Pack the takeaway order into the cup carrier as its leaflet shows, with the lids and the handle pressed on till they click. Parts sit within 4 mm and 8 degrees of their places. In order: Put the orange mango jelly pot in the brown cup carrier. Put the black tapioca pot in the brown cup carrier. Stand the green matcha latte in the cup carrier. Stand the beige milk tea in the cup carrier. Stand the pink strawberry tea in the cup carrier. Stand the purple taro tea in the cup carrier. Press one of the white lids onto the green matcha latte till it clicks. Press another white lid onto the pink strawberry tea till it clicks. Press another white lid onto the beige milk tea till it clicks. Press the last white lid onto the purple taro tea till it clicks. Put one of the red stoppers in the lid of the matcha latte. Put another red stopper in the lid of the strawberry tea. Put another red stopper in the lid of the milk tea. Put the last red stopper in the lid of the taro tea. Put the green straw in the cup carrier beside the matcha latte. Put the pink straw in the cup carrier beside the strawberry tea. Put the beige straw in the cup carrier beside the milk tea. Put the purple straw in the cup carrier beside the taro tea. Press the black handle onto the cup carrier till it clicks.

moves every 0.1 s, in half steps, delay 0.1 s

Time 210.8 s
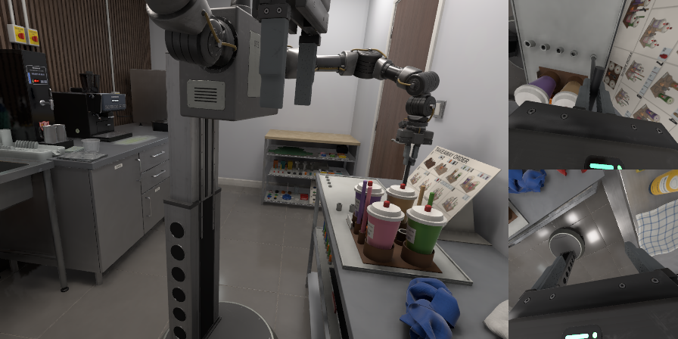C516 R510504333500600500460500408110e450421343 L649555507500600499598500481013e611465550

L475396466500532500500e489418483
L470400457501536502500e485412472
L467404452501536502500e483420468
L462418446501538502500e487446468
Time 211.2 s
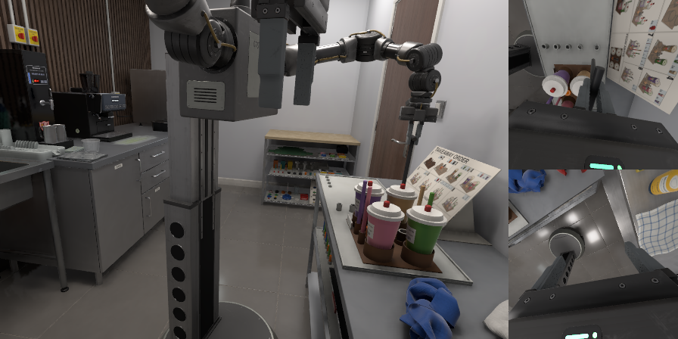C516 R510504333500600500460500408110e450421343 L643535498500600499591500459013e608449546

L462434446500540500500
L466456453500540500500
L472472461500538500500
L476480463500538500500
